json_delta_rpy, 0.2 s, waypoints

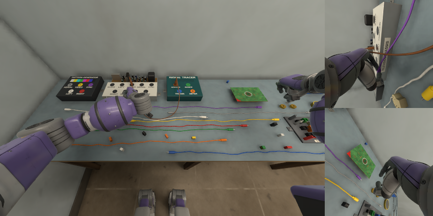R 478 -549 955, 0 -47 -88, 100 0 0, 8, tips 18 31 106, 18 64 107, 7 43 75, -10 40 66. L 521 211 862, 8 79 -61, -99 10 0, 1, tips 18 -34 107, 19 -56 108, 6 -44 63, -10 -42 56. Base. Head 0 55. Camera 150 0 1325, 57 0 -82, 0 -100 0

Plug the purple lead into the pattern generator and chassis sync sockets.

{"right": {"position": {"x": -0.1, "y": 0.2, "z": 0.0}, "thumb": {"thumb_x": 0.0, "thumb_y": 0.1, "thumb_z": 0.0}, "index": {"index_x": -0.2, "index_y": 0.0, "index_z": -0.1}, "middle": {"middle_x": 0.0, "middle_y": 0.1, "middle_z": 0.2}, "ring": {"ring_x": 0.0, "ring_y": 0.0, "ring_z": 0.1}}, "left": {"position": {"x": -0.1, "y": -2.0, "z": 43.0}, "rotation": {"roll": 0.0, "pitch": 0.1, "yaw": 0.3}, "grip": 0.00, "thumb": {"thumb_x": 0.7, "thumb_y": -11.0, "thumb_z": -5.4}, "index": {"index_x": 1.5, "index_y": 8.7, "index_z": -5.3}, "middle": {"middle_x": 0.0, "middle_y": -0.2, "middle_z": -0.2}, "ring": {"ring_x": 0.0, "ring_y": -0.2, "ring_z": -0.4}}, "base": {"forward": -0.1, "left": 0.2, "turn_left": 0.0}}
